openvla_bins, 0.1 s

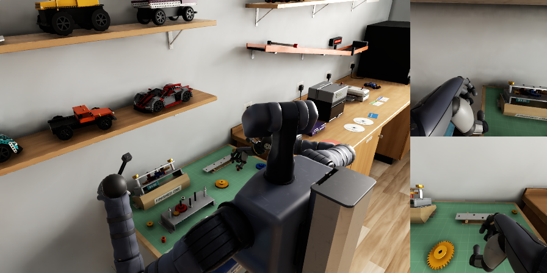R 146 147 1446, -49 85 18, -42 -41 81, 16, tips 17 25 107, 17 69 107, 7 43 74, -10 40 66, -22 39 59. L -309 205 1064, 26 45 85, 92 16 -36, 22, tips 16 -21 106, 17 -72 108, 6 -43 74, -10 -41 66, -21 -39 59. Base. Camera 848, -3 -89 -45

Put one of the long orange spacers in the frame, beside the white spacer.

137 127 140 127 133 133 44 128 128 128 128 128 128 128 128 128 128 128 128 128 128 128 128 128 128 128 128 128 59 128 128 128 128 128 128 128 128 128 128 128 128 128 128 128 128 128 128
